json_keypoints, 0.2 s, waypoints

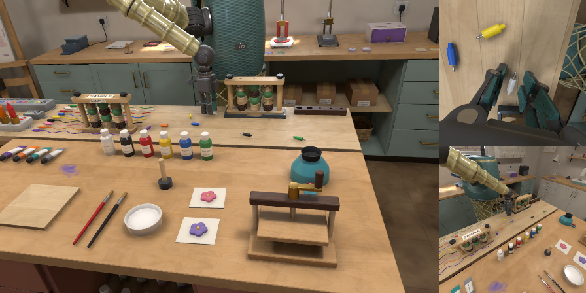R 501 -241 871, 0 0 -100, -79 61 0, 32. Base. Camera 1823 -444 1467, -85 15 -51, 22 97 -7
{"arm": {"points": [501.3, -240.3, 990.8, 521.9, -256.6, 870.8, 480.5, -224.4, 870.7]}, "base": [0.0, 0.0, 0.000]}

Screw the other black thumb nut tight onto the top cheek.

{"arm": {"points": [498.4, -241.1, 1027.5, 534.0, -269.3, 907.6, 462.6, -213.8, 907.4]}, "base": [-0.1, 0.0, 0.000]}
